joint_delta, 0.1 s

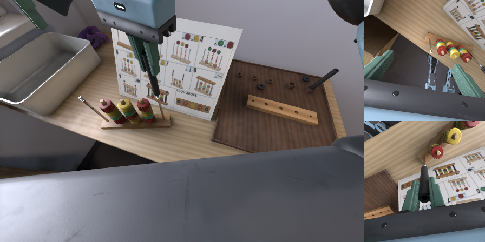R joints 143 7 -82 91 -69 99 -58, 431 41 1023, 0 1 -100, 57 82 0, 17. L joints 151 47 -89 88 -67 115 -133, 498 295 1085, -9 0 -100, 0 -100 0, 110. Torso joints 321. Base. Head -6 63. Camera 204 -6 1201, 45 -4 -89, -10 -100 0

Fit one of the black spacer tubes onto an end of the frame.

R488503493513489490506493 B500500500
